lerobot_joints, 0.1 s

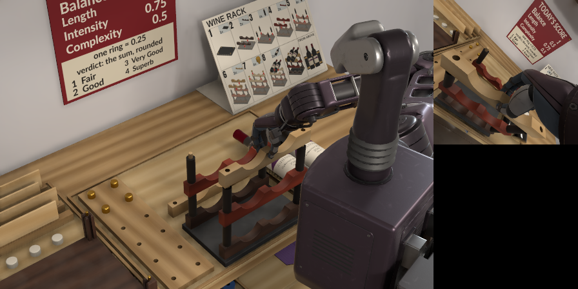R joints 60 81 -74 133 -138 69 -108, 416 -288 279, 0 -1 -100, 98 -20 0, 17, tips 13 24 104, 20 54 105, 6 54 105, -9 35 47, -18 35 43. Torso joints 865. Base. Camera -252 707 1209, 50 -62 -61, -78 -63 -1
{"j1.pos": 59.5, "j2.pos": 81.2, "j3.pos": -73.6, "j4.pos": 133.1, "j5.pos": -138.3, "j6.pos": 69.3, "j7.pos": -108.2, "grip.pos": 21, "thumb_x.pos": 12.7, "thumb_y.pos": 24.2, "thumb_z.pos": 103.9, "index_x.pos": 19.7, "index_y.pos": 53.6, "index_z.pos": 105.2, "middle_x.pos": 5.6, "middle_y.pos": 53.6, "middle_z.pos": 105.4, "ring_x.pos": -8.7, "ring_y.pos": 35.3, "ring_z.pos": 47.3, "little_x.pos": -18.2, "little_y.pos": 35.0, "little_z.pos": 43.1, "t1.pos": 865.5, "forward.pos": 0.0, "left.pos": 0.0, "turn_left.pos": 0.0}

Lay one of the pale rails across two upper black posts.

{"j1.pos": 58.8, "j2.pos": 80.9, "j3.pos": -74.0, "j4.pos": 132.7, "j5.pos": -139.3, "j6.pos": 68.8, "j7.pos": -107.8, "grip.pos": 2, "thumb_x.pos": 14.8, "thumb_y.pos": 41.5, "thumb_z.pos": 97.6, "index_x.pos": 18.1, "index_y.pos": 43.9, "index_z.pos": 102.1, "middle_x.pos": 5.0, "middle_y.pos": 43.7, "middle_z.pos": 101.5, "ring_x.pos": -8.4, "ring_y.pos": 35.1, "ring_z.pos": 47.5, "little_x.pos": -17.8, "little_y.pos": 35.0, "little_z.pos": 43.0, "t1.pos": 865.5, "forward.pos": 0.2, "left.pos": -0.1, "turn_left.pos": 0.0}
